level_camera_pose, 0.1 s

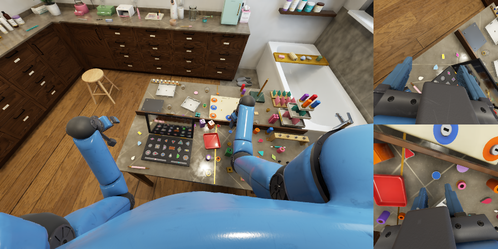R 314 762 477, 0 100 0, 94 0 33, 37. L -384 558 342, -21 83 52, 81 -15 56, 94. Base. Camera 864, 0 84 53, 100 0 0
R579690369500600500594500533037 L404639335479583552581485556094 B500500500

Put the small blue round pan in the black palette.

R578691369 L404640335479583552581485556094
